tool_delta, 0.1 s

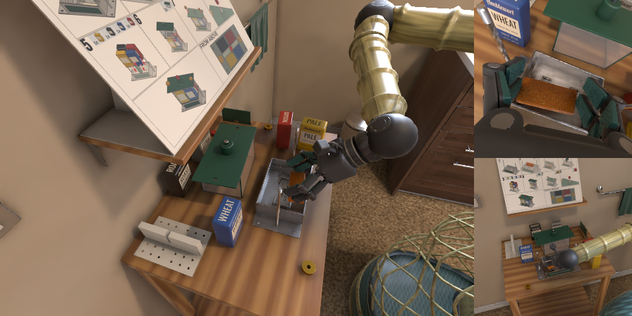R 115 477 382, -70 70 14, 21 2 98, 89. Camera 581, -5 71 70, 100 7 0

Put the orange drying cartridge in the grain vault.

R501522527492500506490
